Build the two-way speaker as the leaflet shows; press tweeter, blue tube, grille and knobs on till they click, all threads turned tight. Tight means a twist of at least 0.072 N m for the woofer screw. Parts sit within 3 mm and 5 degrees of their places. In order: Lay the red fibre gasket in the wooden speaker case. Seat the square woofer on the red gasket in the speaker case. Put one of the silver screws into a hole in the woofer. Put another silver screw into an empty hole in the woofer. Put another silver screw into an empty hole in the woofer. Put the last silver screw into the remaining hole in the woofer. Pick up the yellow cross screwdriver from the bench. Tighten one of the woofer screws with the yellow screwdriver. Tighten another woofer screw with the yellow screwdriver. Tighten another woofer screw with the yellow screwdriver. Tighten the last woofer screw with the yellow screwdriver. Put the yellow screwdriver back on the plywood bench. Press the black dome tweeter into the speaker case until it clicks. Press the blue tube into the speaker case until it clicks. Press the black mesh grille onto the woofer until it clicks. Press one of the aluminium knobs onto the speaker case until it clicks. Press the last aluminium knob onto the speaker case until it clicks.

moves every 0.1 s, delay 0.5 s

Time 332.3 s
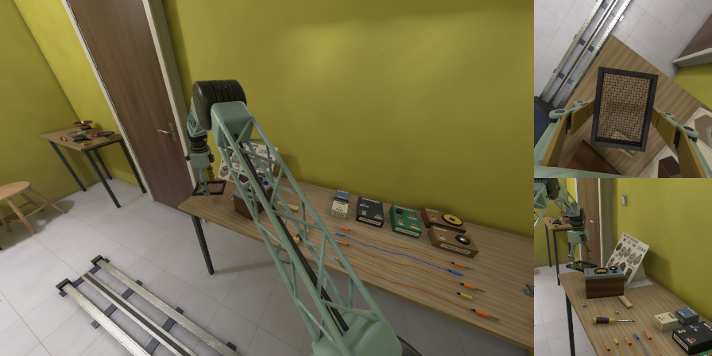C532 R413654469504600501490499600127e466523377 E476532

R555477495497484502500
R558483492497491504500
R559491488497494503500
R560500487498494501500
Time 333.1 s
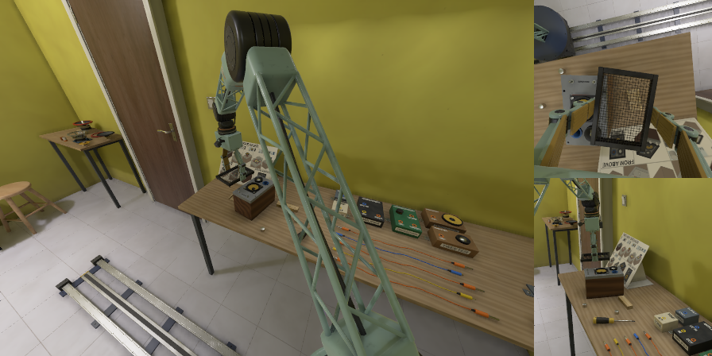C532 R456629464504600502427502569127e492494366 E476532

R507511498499500499500
R499506500
hold
hold
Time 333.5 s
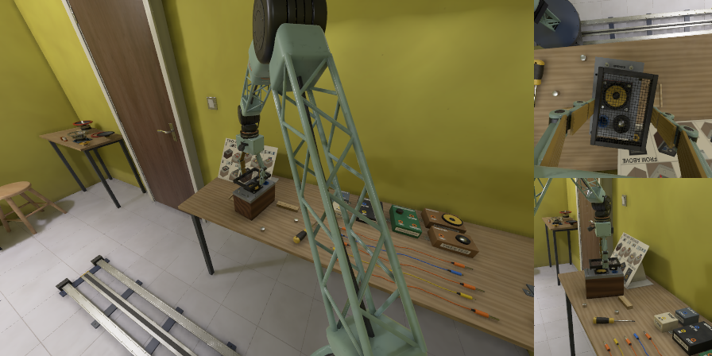C532 R480633458500600501421499561127e508485362 E476532

hold
hold
R500500499
R500502499
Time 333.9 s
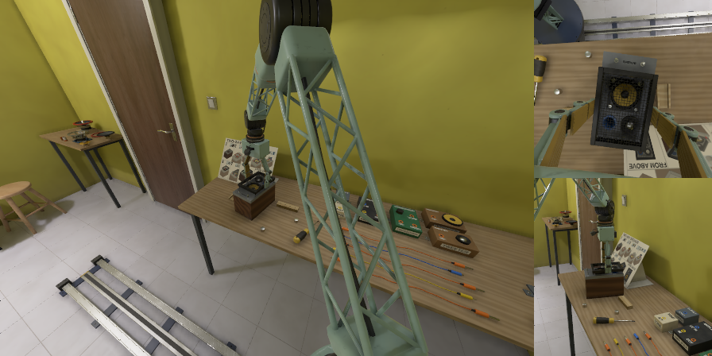C532 R484638458501600500420500560127e511486364 E476532

R499504499
R499505500
R500505500
R500505500
R500506500
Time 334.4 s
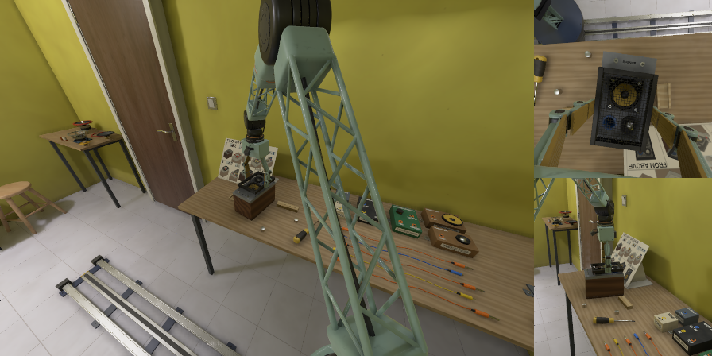C532 R484638457500600500420500560127e511486364 E476532

R500507499
R500505499
R500507499
R500509499
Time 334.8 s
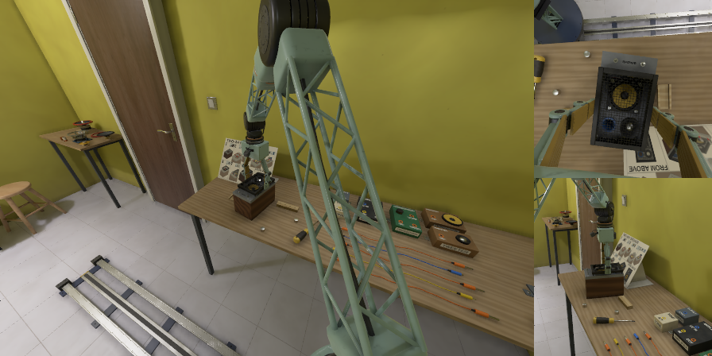C532 R484640457501600500420500560127e510487365 E476532

R500511499
R500514499
R500516499
R500501501
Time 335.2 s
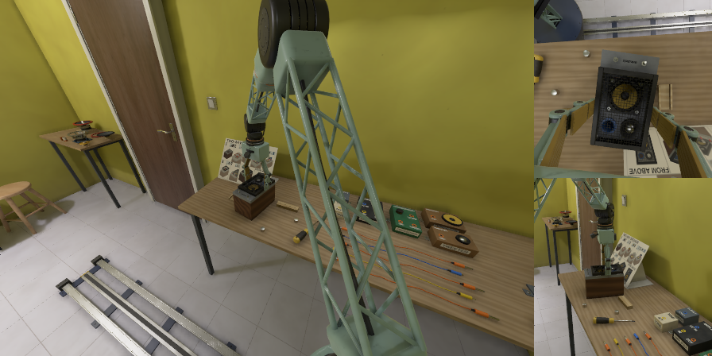C532 R484641457500600500420500560127e510487366 E476532

R500501500
hold
hold
hold
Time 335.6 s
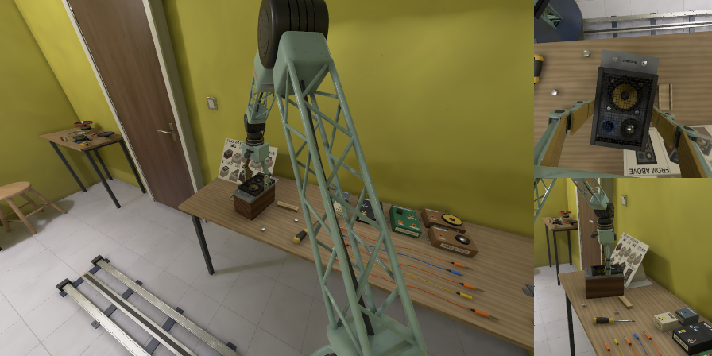C532 R484641458500600501420500560127e510488366 E476532

hold
R500500499500500500513
hold
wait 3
R500492500
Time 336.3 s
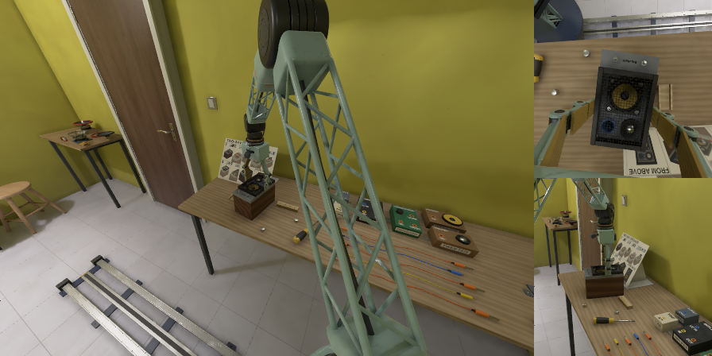C532 R484641457500600500420500560127e510487366 E476532

R500480500500501500460
R504471491503504503460
R509469479506509508460
R515471466507510509460
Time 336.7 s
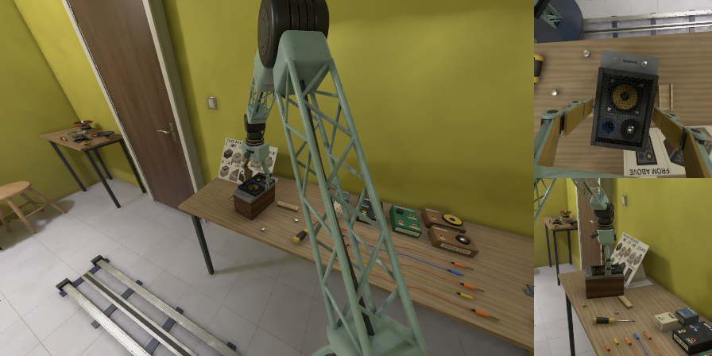C532 R484642457500600500420500560140e510487365 E476532

R522481457505506506460
R525494451502500501460
R525504448499496498460
R522515449497495496460
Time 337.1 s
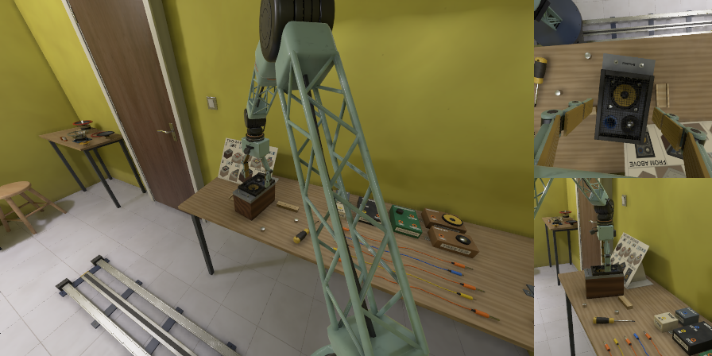C532 R484634456499600502422498562136e512482360 E476532

R516526452496495495471
R507537458494496495500
R498547466493497496500
R491552474493497496500
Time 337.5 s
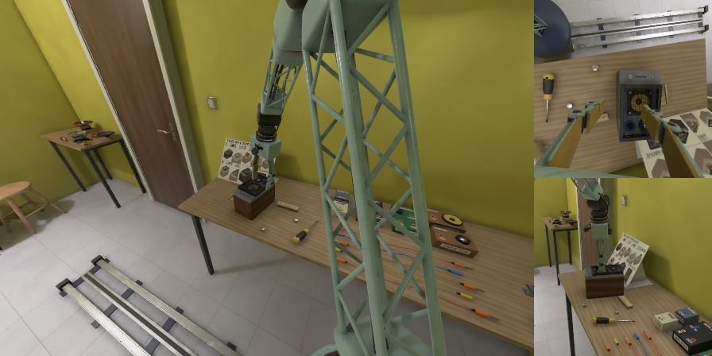C532 R493626438490599512428485568083e522466340 E476532

R486553479494498496500
R485548484496499497500
R488538488497499499500
R492523492499499500500
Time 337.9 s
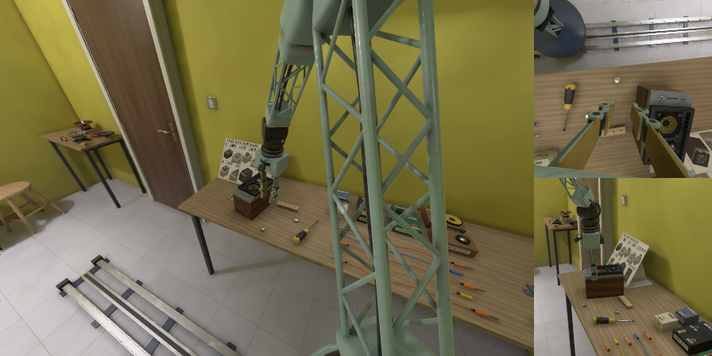C532 R500636417495599509423490563039e523463334 E476532

R496510497
hold
hold
hold
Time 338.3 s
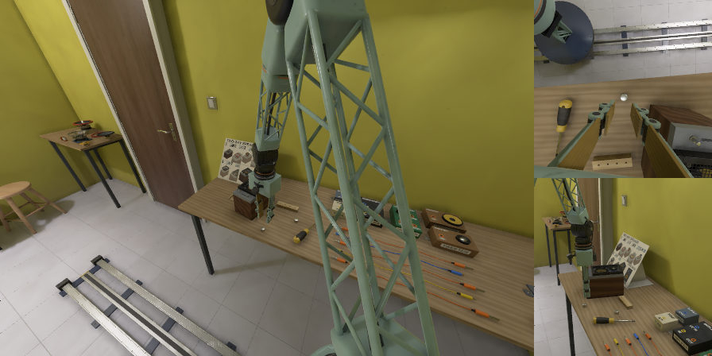C532 R495659407500600501421499561039e513473348 E476532

hold
R501508501499500500500
R501516502
R501519502
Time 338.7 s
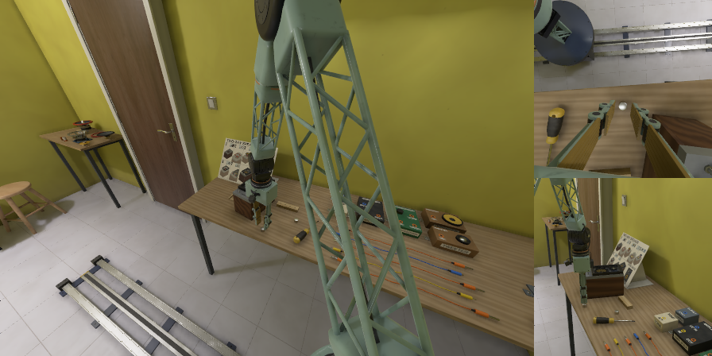C532 R492665405500600501421500561039e510476352 E476532

R500515500
R500510500
hold
hold
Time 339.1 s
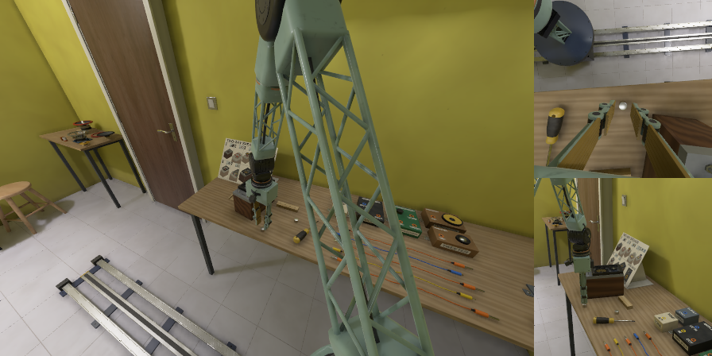C532 R493666405500600500421500561039e510477354 E476532

R500500500500500500472
hold
hold
hold
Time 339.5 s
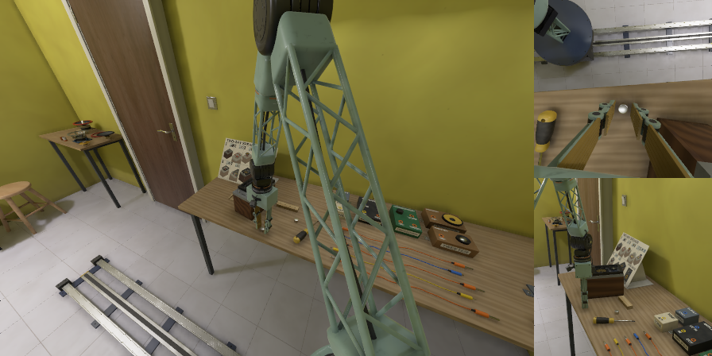C532 R493673406500600499421500561039e509482358 E476532

hold
hold
hold
hold
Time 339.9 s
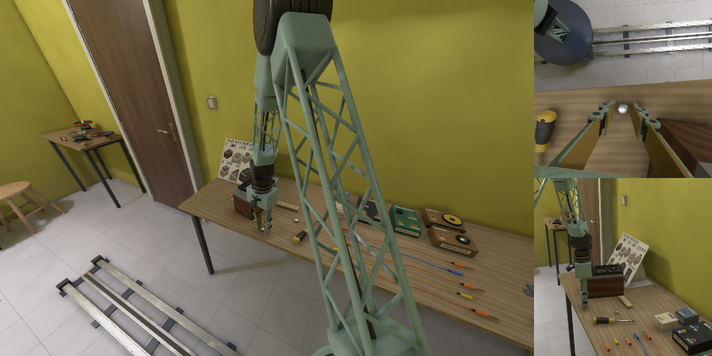C532 R493673406500600499421500561037e509482359 E476532

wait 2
R500490500
R500477501
R498461505501500500500
R497453510501501500500
R496446512
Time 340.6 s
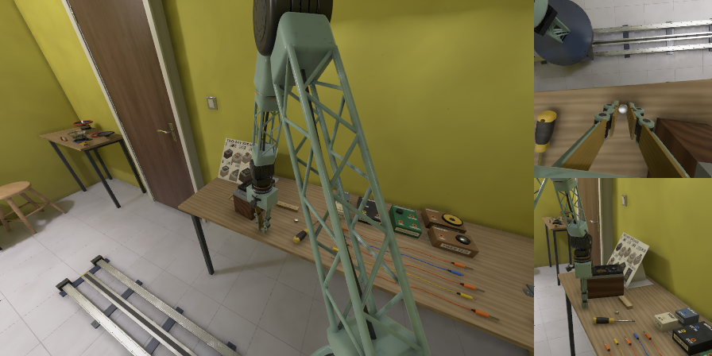C532 R493673406500600500421500561021e509482359 E476532

R494445514500501500500
R490445517501501500500
R486450521501501500500
R477464529500500500500
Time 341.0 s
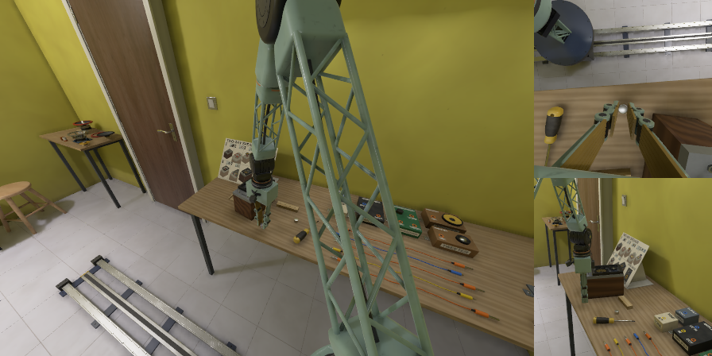C532 R493664407500600501421499561021e511476351 E476532

R469480536499499500500
R467499535497498500500
R471510529498498500500
R483514517500499501500
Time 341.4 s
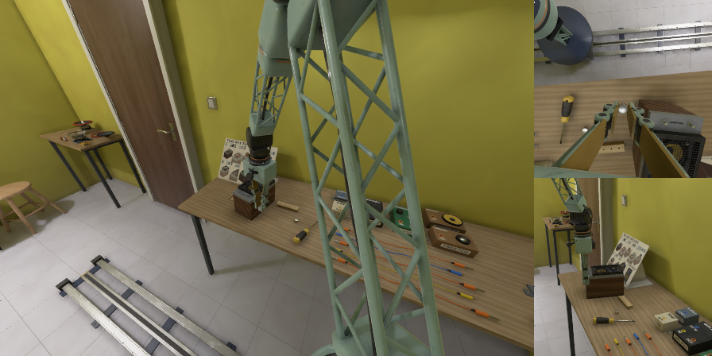C532 R490642412499600502422498562021e515466337 E476532

R494511506
hold
R500503499
hold
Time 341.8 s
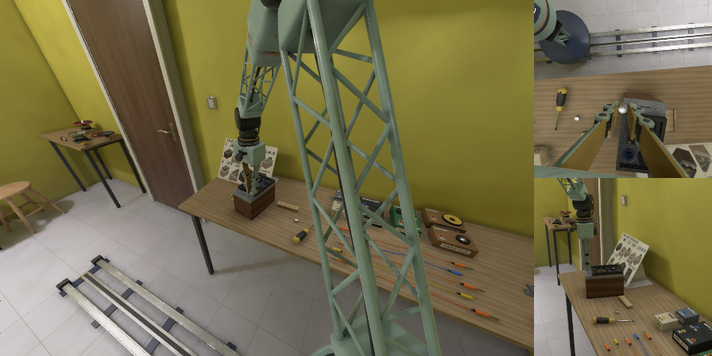C532 R478629426501600499421501561021e510469342 E476532

hold
hold
hold
hold
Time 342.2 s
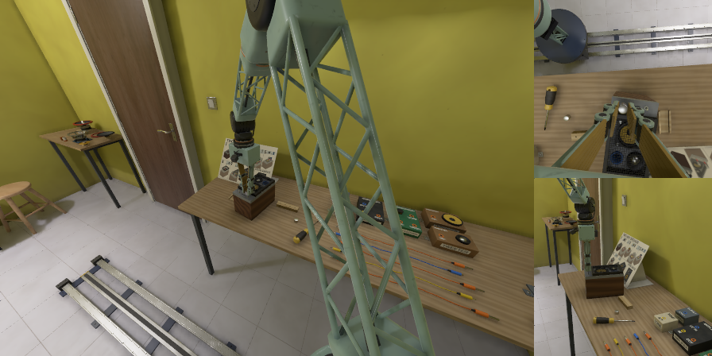C532 R473633431500600499420500561021e507473346 E476532

R500501501
R500502501
R500504501
R500504501
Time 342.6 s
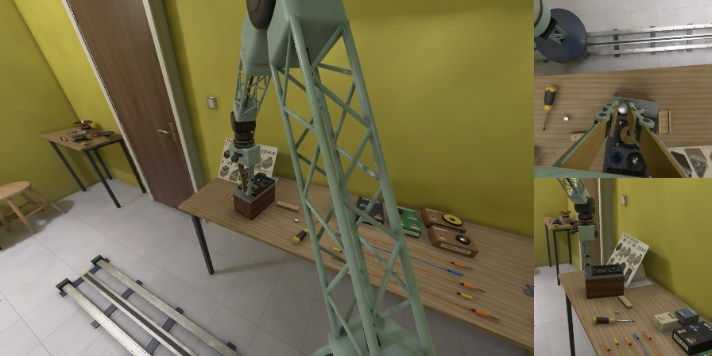C532 R473633431500600499420500561021e507473346 E476532

R500505500
R500505500
R500506500
R500508500
R500500501
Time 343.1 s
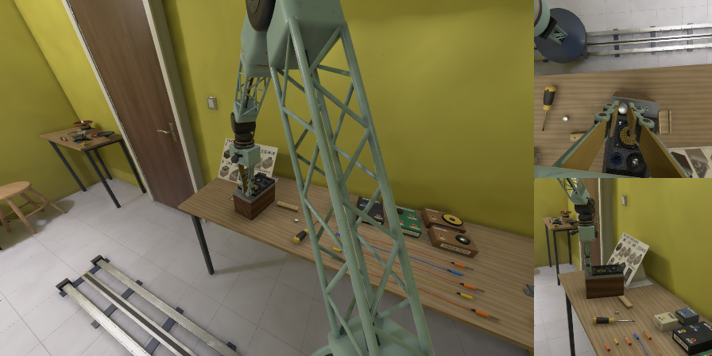C532 R473635431500600499420500561021e507474347 E476532

hold
hold
R500501500
hold
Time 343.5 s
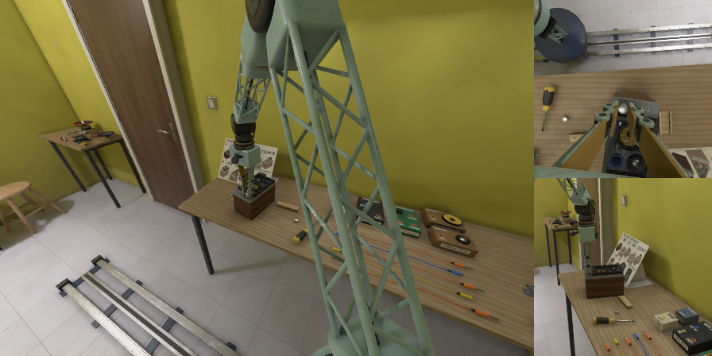C532 R473636431500600499420500561021e506474348 E476532

hold
R500502500
R500504500
R500506500
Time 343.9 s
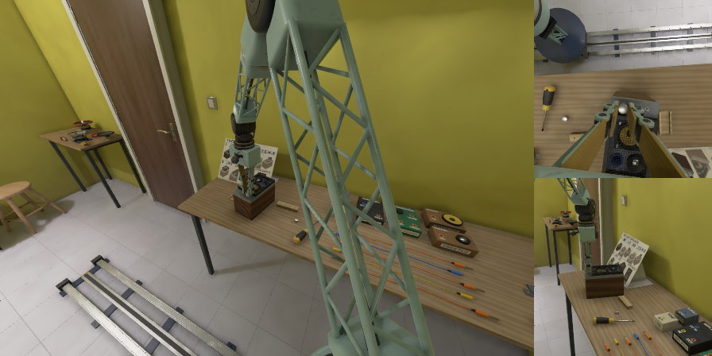C532 R473635431500600499420500561021e506474348 E476532

R500508500
R500505500
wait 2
R500501500500500500512
hold
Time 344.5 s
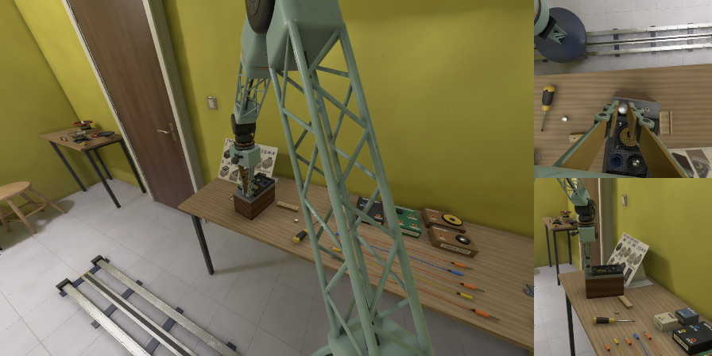C532 R474636431500600499420500561021e506475348 E476532

hold
hold
R500496500
R500488501
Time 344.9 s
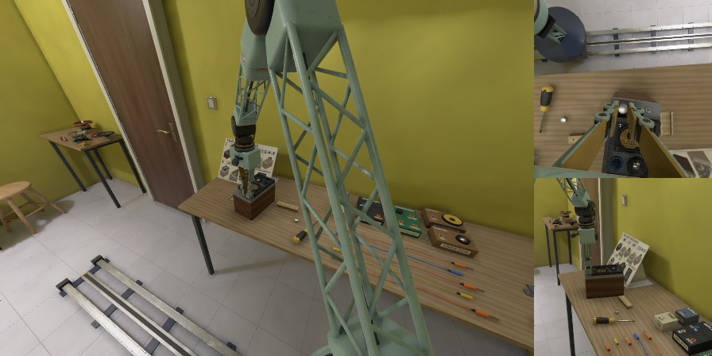C532 R474637431500600499420500561021e506475349 E476532

R500485500
R500491500
hold
hold
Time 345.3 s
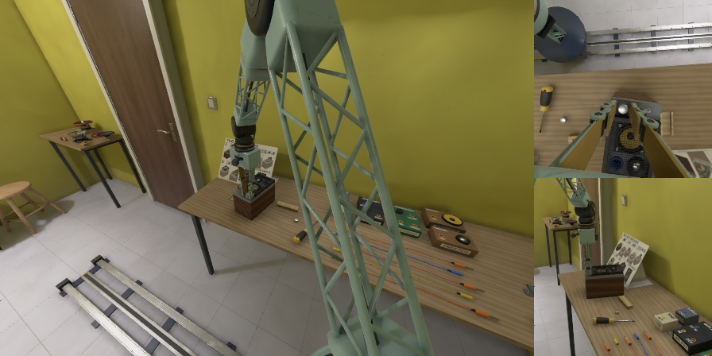C532 R474638431500600499420500561034e506475349 E476532

R500500500500500500478
hold
hold
hold
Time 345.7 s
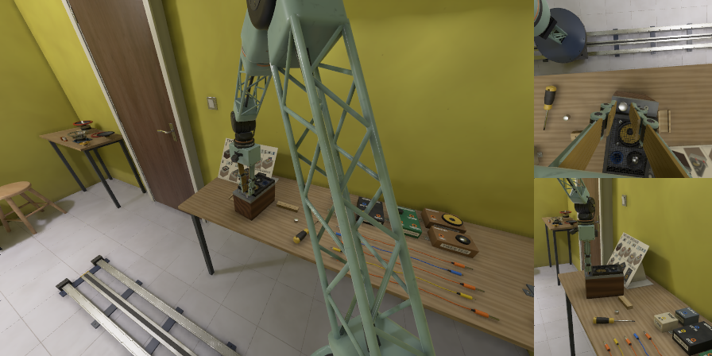C532 R474633431500600500420500561034e507473346 E476532

hold
hold
R500502500
R500505500
